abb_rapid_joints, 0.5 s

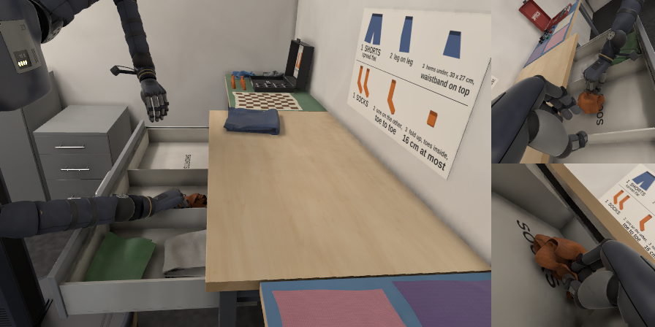R joints 10 24 -54 82 111 9 -95, 481 -19 18, 51 23 -83, 59 61 53, 0, tips 24 53 118, 25 64 128, 6 42 119, -10 43 56, -21 44 52. L joints -46 133 -7 125 62 27 12, 368 234 251, 9 -23 -97, -35 90 -25, 25, tips 15 -27 125, 21 -67 126, 4 -67 126, -13 -67 122, -27 -70 109. Torso joints 760. Base. Camera 563 -877 624, 11 89 -45, 99 -10 4
T_ROB_R: MoveAbsJ [9.6,24.1,-54.2,81.8,111.1,9.4,-94.6], vmax, fine, tool0;
T_ROB_R: g_MoveTo 0.0;
T_ROB_R: Set_thumb [24.1,53.4,118.1];
T_ROB_R: Set_index [24.7,64.3,128.3];
T_ROB_R: Set_middle [5.7,41.6,119.3];
T_ROB_R: Set_ring [-9.7,42.8,55.7];
T_ROB_R: Set_little [-21.5,44.3,51.8];
T_ROB_L: MoveAbsJ [-45.5,133.4,-6.7,125.2,61.7,26.6,11.6], vmax, fine, tool0;
T_ROB_L: g_MoveTo 25.2;
T_ROB_L: Set_thumb [15.3,-26.5,124.6];
T_ROB_L: Set_index [20.8,-66.7,125.6];
T_ROB_L: Set_middle [4.0,-66.7,125.6];
T_ROB_L: Set_ring [-12.6,-67.3,121.7];
T_ROB_L: Set_little [-27.1,-69.7,109.5];
Set_torso [760.1];
Set_base [0.0,0.0,0.0];

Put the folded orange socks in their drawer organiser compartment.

T_ROB_R: MoveAbsJ [14.1,24.3,-58.0,78.7,112.5,14.4,-99.4], vmax, fine, tool0;
T_ROB_R: Set_thumb [18.9,65.7,112.5];
T_ROB_R: Set_index [19.5,35.9,118.9];
T_ROB_R: Set_middle [5.4,39.5,118.0];
T_ROB_R: Set_ring [-10.2,42.5,55.8];
T_ROB_R: Set_little [-21.8,42.4,51.2];
T_ROB_L: MoveAbsJ [-45.0,133.7,-10.0,123.6,59.2,30.3,13.0], vmax, fine, tool0;
T_ROB_L: g_MoveTo 25.6;
T_ROB_L: Set_thumb [15.0,-25.9,124.2];
T_ROB_L: Set_ring [-12.7,-67.4,121.7];
T_ROB_L: Set_little [-27.1,-69.8,109.5];
Set_base [1.0,0.0,0.0];
